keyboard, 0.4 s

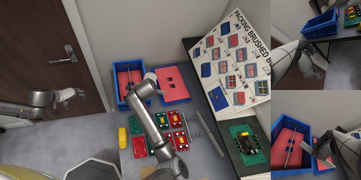R 68 793 461, 3 100 9, 26 -9 96, 0, tips 17 43 134, 25 58 135, 7 56 135, -11 46 60. L -332 866 387, 5 100 -4, -68 0 -74, 81, tips 11 -3 134, 25 -99 135, 7 -100 135, -12 -100 131. Base. Camera 1766, 0 88 48, 100 0 0

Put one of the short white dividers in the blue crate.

R> a66 w43 i1 q16 thumb 0 0 1
